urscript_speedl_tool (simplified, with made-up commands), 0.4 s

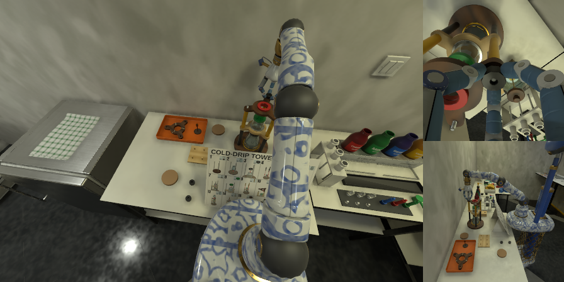R 264 457 607, -1 100 0, 100 1 10, 21, tips 0 -18 146, 17 8 146, -16 10 146. Base. Head 8 53. Camera 775, 0 80 60, 100 0 0

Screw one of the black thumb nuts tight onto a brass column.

speedl(in_tool([0.000, 0.001, 0.001, -0.01, 0.01, 2.05]), a=5)
rq_move(244)
set_thumb([0.000, 0.000, 0.000])
set_index([0.000, 0.000, 0.000])
set_middle([0.000, 0.000, 0.000])
set_base([0.000, 0.000, 0.000])
set_head([0.00, 0.00])
